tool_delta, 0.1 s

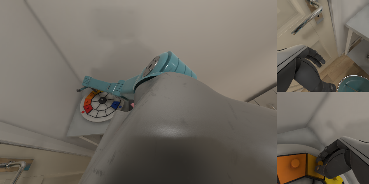R -373 626 516, 0 100 0, -34 0 94, 4, tips 16 35 124, 24 55 126, 7 53 125. L -296 499 -98, 44 88 18, 90 -44 -5, 60, tips 15 -9 124, 21 -84 125, 4 -84 125. Base. Head -73 52. Camera 671, 0 78 62, 100 0 0

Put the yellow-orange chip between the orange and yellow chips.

R500500502500500500496t500501500i500499499m500500500 L500500500500500500501t500500500i500500500m500500500 B500500500
